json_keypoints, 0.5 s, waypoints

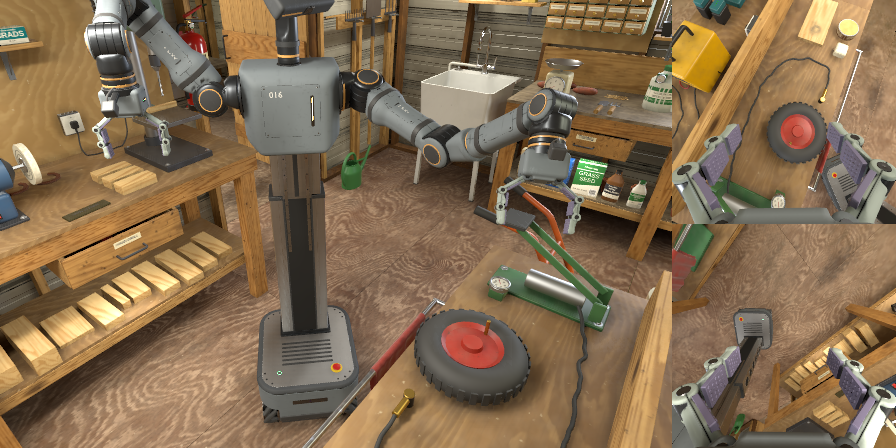R 403 -336 448, 0 0 -100, 0 -100 0, 106. L 686 431 378, 52 -23 -82, -35 -94 3, 106. Camera 1312 -5 814, -84 9 -53, 11 99 -1
{"right": {"points": [403.2, -336.1, 568.4, 402.9, -273.5, 448.2, 403.0, -399.4, 448.6]}, "left": {"points": [622.9, 457.5, 477.0, 663.4, 371.6, 380.3, 707.8, 489.5, 376.3]}}

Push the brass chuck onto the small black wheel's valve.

{"right": {"points": [402.5, -337.5, 568.4, 402.4, -274.5, 448.4, 402.5, -400.5, 448.4]}, "left": {"points": [685.1, 276.1, 362.9, 695.8, 195.7, 254.2, 759.7, 304.3, 253.3]}}
